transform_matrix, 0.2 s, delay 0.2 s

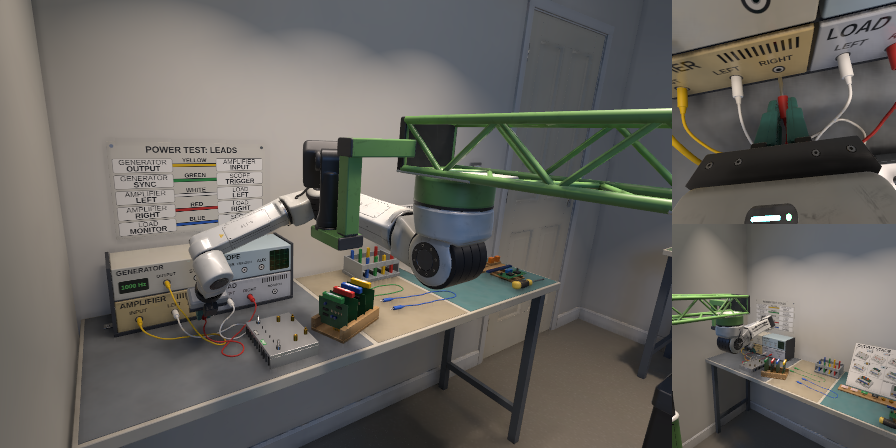R 867 332 51, 64 -1 -77, -1 -100 1, 14. Base. Camera -114 539 548, 82 -53 -24, -54 -84 4
matrix: 0.769 -0.009 0.639 0.867 -0.003 -1.000 -0.010 0.332 0.639 0.006 -0.769 0.051; gripper: 0.014
base: 0.000 0.000 0.000

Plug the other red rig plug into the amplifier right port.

matrix: 0.770 -0.010 0.639 0.873 -0.004 -1.000 -0.011 0.332 0.639 0.005 -0.770 0.051; gripper: 0.000
